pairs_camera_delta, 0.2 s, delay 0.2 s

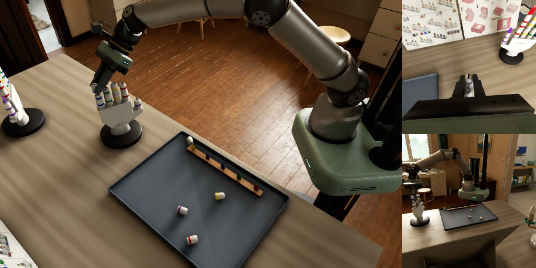R -303 -140 877, -55 82 17, -65 -54 53, 18. Base. Camera 743, 1 -70 -71

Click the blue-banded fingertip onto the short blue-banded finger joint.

position x=+2 y=-1 z=+1 rotation rx=+0.2 ry=+0.2 rz=-0.3 grip=-17 | base forward=+0 left=+0 turn_left=+0.0
